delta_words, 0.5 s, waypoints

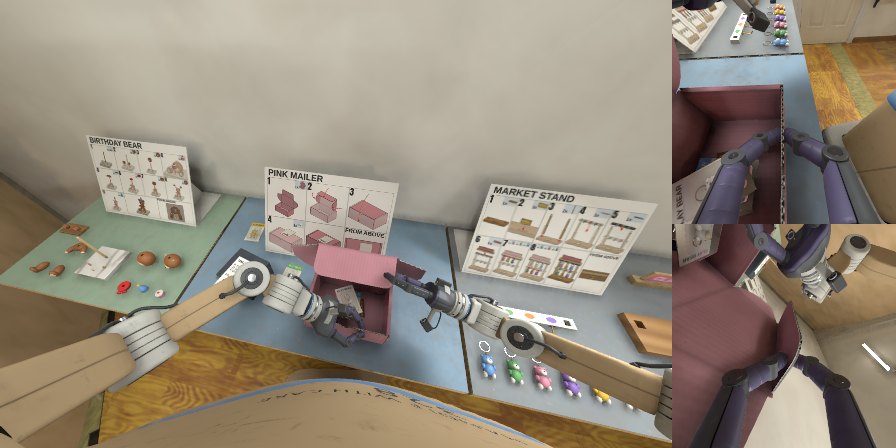R 127 487 249, -92 -17 36, -13 -74 -66, 0, tips 0 -3 145, 0 11 146. L 62 616 159, 75 64 -15, -20 0 -98, 0, tips 0 6 145, 0 -8 146. Base. Camera 692, 0 77 64, 100 0 0

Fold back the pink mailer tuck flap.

R right 1 down 4 away 1 tipaway 3 tipright 1t500519489i500466479 L right 0t500478487i500532479
